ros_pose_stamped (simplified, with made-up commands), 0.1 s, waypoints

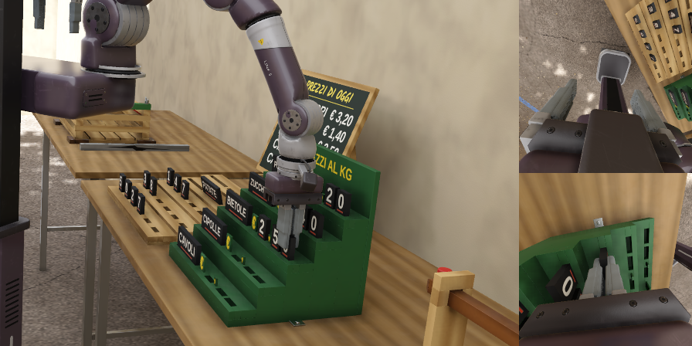R -3 -617 142, 0 0 -100, -70 71 0, 9. L 316 146 455, 0 0 -100, 0 -100 0, 94. Base. Camera -1201 -1001 545, 91 34 -22, 37 -92 9
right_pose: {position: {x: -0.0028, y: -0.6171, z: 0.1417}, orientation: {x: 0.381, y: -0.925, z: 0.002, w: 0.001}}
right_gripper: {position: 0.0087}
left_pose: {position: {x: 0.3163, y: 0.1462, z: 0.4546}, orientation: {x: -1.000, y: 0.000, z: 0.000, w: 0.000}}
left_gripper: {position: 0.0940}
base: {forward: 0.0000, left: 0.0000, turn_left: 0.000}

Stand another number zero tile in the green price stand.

right_pose: {position: {x: -0.0032, y: -0.6172, z: 0.1413}, orientation: {x: 0.380, y: -0.925, z: 0.001, w: -0.001}}
right_gripper: {position: 0.0277}
left_pose: {position: {x: 0.3166, y: 0.1456, z: 0.4546}, orientation: {x: -1.000, y: 0.000, z: 0.000, w: 0.000}}
base: {forward: 0.0001, left: 0.0001, turn_left: 0.000}
